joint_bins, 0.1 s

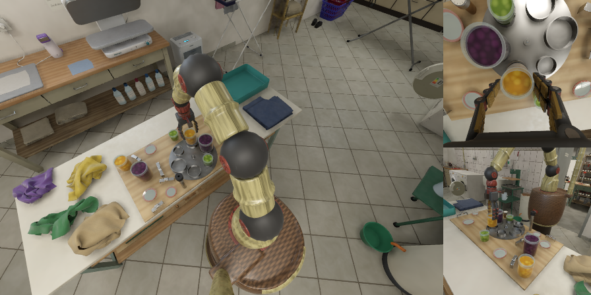R joints 6 35 25 83 0 38 1, 660 -70 137, 0 0 -100, 13 99 0, 76. Torso joints 327. Camera 37 150 1003, 41 -31 -85, -59 -80 0

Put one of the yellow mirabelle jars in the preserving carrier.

128 129 129 128 128 127 128 128 128
